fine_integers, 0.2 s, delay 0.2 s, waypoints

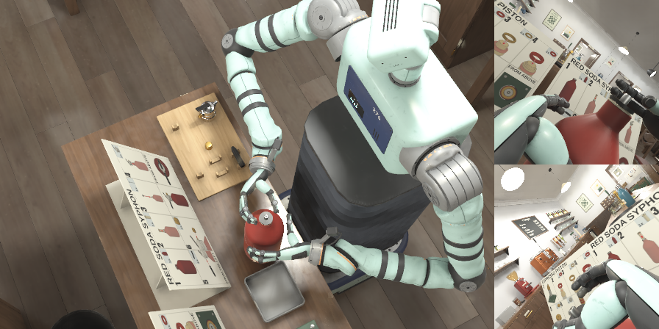R 379 75 259, 0 100 1, 100 1 -2, 44, tips 13 12 104, 18 69 105, 4 67 105. L 375 93 175, 26 -96 -9, -97 -26 0, 81, tips 13 26 94, 18 -105 94, 3 -105 95. Base. Camera 661 491 1677, -19 -35 -91, -90 44 2
37882,7512,25860,-12053,-11908,-11983,4368,1259,1158,10441,1758,6876,10507,379,6696,10504,37536,9306,17507,14767,-11287,13487,8060,1294,2623,9398,1776,-10481,9428,330,-10530,9512,0,0,0

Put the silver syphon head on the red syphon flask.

37904,7341,26014,-12054,-11909,-11983,4543,1237,1092,10438,1758,6776,10507,383,6764,10498,37581,9342,17437,14693,-11228,13539,8060,1298,2646,9386,1769,-10499,9417,332,-10549,9504,27,-4,-5
